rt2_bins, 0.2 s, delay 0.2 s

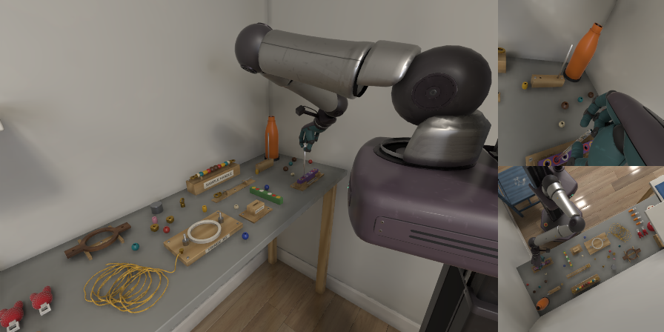R 378 -420 154, 20 5 -98, 57 -82 7, 13, tips 18 26 107, 18 64 108, 7 44 66, -10 42 58, -22 40 52. Base. Camera 132 458 468, 46 -80 -39, -88 -48 -5

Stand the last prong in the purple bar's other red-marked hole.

0 125 127 143 128 128 128 220 128 128 128 128 128 128 128 128 129 128 128 130 129 128 129 128 128 128
